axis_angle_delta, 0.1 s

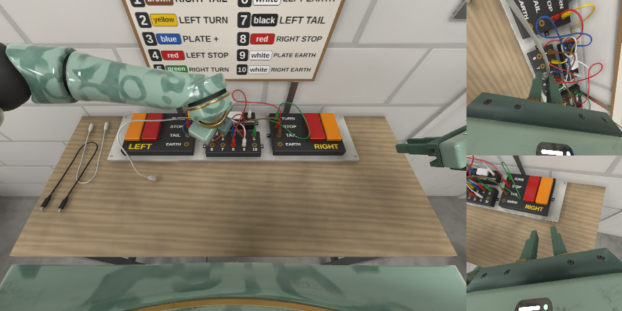R 387 -403 211, 56 24 -79, 41 -91 1, 26. L 468 52 169, 40 3 -91, 79 -52 33, 10. Base. Head 0 57. Camera 107 0 606, 54 0 -84, 0 -100 0

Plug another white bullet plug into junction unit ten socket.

right position: 0.0 0.0 0.0; rotation: 0.60 -0.62 0.50 0.1
left position: 0.9 -3.5 0.3; rotation: 0.76 0.00 -0.65 9.2; gripper: 0.0
base: 0.0 0.0 0.0
